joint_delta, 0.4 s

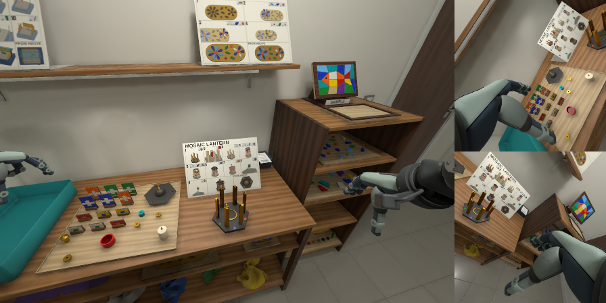R joints 169 53 58 123 79 -21 -25, 399 -254 423, 1 0 -100, 100 0 1, 81, tips 13 -10 103, 18 89 104, 3 90 105, -11 90 102. L joints 158 14 -74 83 -70 -33 -9, 397 518 429, 0 0 -100, -100 0 0, 81, tips 13 11 103, 20 -89 104, 5 -89 105, -9 -34 56. Torso joints 739. Base. Head 5 32. Camera 134 5 715, 84 8 -53, 9 -100 0

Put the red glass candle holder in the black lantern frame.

R506506500505504498498500 L504494495508497499497500t500500500i500500500m500500500r500500500 B565543399
